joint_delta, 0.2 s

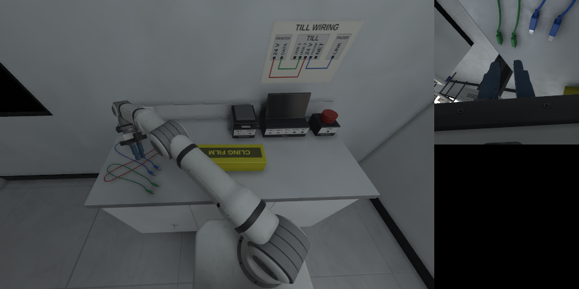R joints -46 72 36 17 106 158, 454 499 929, -58 -21 -79, 78 -43 -46, 18. Torso joints 522. Base. Head -1 50. Camera 1 148 1549, 64 -2 -77, -3 -100 0

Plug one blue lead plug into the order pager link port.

R500498499501503501500 T495 B500500500
